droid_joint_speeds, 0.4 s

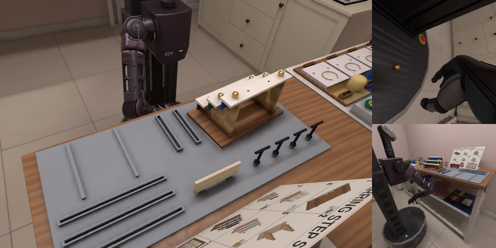R joints 43 21 -125 100 38 -18 -50, 149 64 387, 24 35 -91, -82 57 0, 21, tips 12 16 104, 13 63 105, 5 37 62, -8 33 55, -18 33 50. Torso joints 418. Base. Camera 982 -501 1399, -57 40 -72, 51 86 8

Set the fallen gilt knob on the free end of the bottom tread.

[0.01, 0.03, 0.02, 0.06, 0.00, -0.04, 0.00, 0.74, 0.000, 0.000, 0.000, 0.000, 0.000, 0.000, 0.000, 0.000, 0.000, 0.000, 0.000, 0.000, 0.000, 0.000, 0.000, -0.080, 0.000, 0.000, 0.000]
